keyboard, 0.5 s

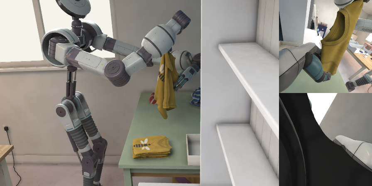R 149 372 1729, -6 97 25, -22 -26 94, 0, tips 23 53 153, 32 70 156, 4 58 154. L 183 622 1771, -77 64 8, 10 0 100, 48, tips 22 -24 153, 30 -92 154, 6 -92 154. Base. Camera 1685, -2 35 94, 100 7 0

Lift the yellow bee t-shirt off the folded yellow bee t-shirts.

L> s4 x13 thumb 0 -3 0 index 0 6 0 middle 0 8 0
